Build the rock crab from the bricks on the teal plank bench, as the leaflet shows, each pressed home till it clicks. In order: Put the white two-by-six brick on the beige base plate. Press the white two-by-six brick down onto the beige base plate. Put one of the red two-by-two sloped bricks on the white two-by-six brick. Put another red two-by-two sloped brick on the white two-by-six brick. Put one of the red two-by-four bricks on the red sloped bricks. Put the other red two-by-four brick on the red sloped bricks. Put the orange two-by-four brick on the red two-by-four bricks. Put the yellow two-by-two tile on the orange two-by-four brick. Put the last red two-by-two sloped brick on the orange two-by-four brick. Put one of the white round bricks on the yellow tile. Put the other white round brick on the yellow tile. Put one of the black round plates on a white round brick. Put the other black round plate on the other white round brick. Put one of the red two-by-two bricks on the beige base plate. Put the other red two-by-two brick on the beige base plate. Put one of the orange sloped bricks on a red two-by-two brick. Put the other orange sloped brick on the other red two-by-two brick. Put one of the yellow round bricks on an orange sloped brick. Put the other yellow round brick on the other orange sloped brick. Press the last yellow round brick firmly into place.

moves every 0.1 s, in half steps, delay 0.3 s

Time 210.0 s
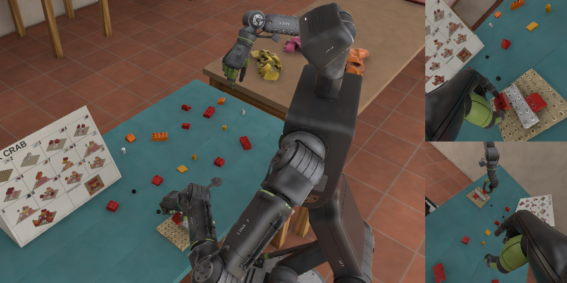C541 R530707573500600500446500416025t515519624i515575625m507544574r490540566l479539559e612673611 L485773471500600500570500429015t515474624i515432625m506455563r490457556l478458551e515713379

hold
hold
hold
hold
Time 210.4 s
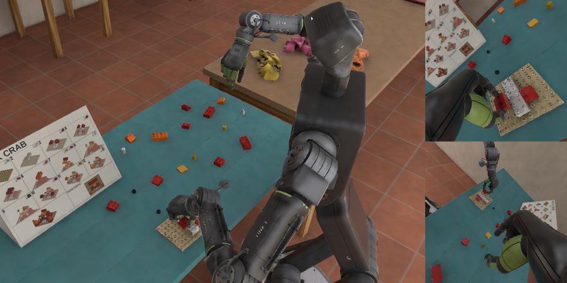C541 R529707572500600500450500414025t515519624i515575625m507544574r490540566l479539559e609673614 L489773468500600500573500432015t515474624i515432625m506455563r490457556l478458551e523713377

hold
hold
hold
hold
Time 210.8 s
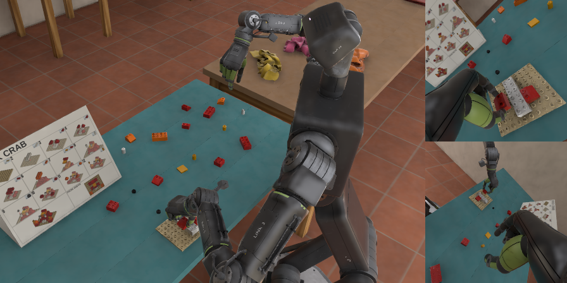C541 R529707572500600500450500414025t515519624i515575625m507544574r490540566l479539559e609673614 L488773468500600500573500432015t515474624i515432625m506455563r490457556l478458551e522713377

L500502496502498499500
L496504493503496501500
hold
hold
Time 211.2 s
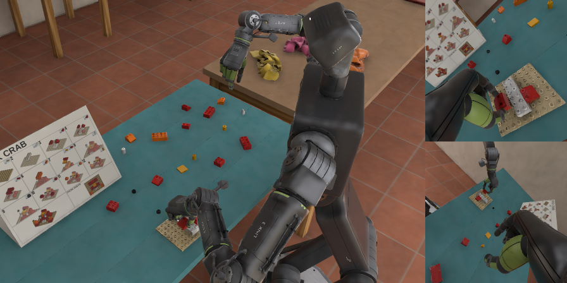C541 R529707572500600500450500414025t515519624i515575625m507544574r490540566l479539559e609673614 L488774468501600500573500432015t515474624i515432625m506455563r490457556l478458551e523713377

hold
L499506498502498499500
L498516496
L498524496
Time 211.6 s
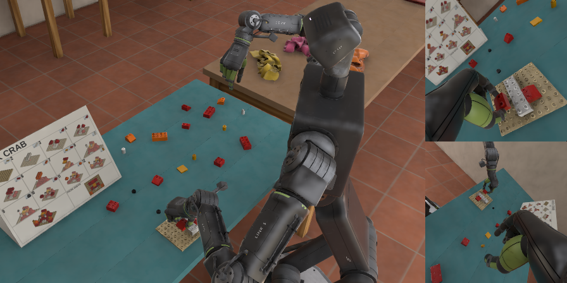C541 R529707572500600500450500414025t515519624i515575625m507544574r490540566l479539559e609673614 L487774467500600501574500433015t515474624i515432625m506455563r490457556l478458551e523713377

L499530498
L500526500
L502520499
L502512499
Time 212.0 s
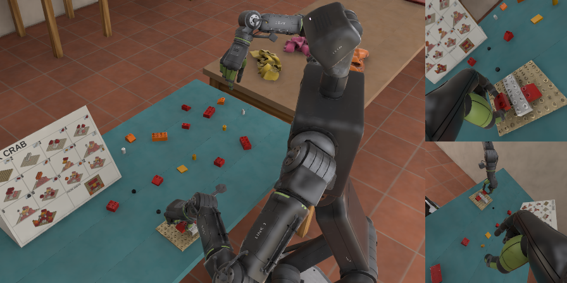C541 R529707572500600500450500414025t515519624i515575625m507544574r490540566l479539559e609673614 L487778467501600501575500434015t515474624i515432625m506455563r490457556l478458551e524715377

L504508500
L504506500
L502506499
hold
